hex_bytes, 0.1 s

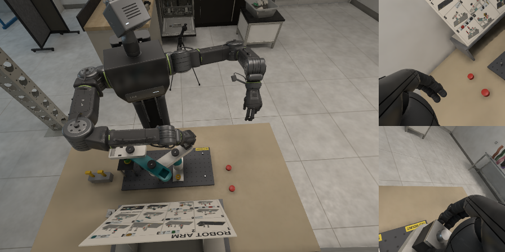R -35 713 416, -1 100 1, 79 0 62, 29, tips 13 19 104, 20 60 105, 6 60 105, -8 36 47, -18 35 43. L 241 611 507, 0 100 0, -3 0 100, 50, tips 13 -8 105, 20 -71 105, 6 -71 105, -8 -34 55, -18 -32 50. Base. Camera 899, -2 81 59, 100 3 0

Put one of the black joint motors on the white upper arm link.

7FE805809800800800D238008008008008008008008008008008008008008008008008008008008008005FB800800800800800800800800800800800800800800800800800800
